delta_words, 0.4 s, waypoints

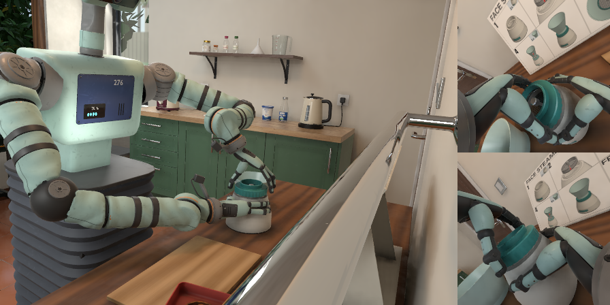R 73 345 932, 39 12 91, 92 1 -40, 81, tips 14 -13 102, 18 95 100, 4 100 98. L 80 311 940, -1 100 -1, -100 -1 10, 81, tips 13 17 100, 18 -96 100, 3 -97 102. Base. Camera 417, 1 22 98, 100 -6 0

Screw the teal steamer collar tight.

R down 1 away 2 tipaway 0t498535503i499475505m500489502 L right 1 up 1 tipaway 1 ccw 13 tipright 1t500500500m500500499 B500500500
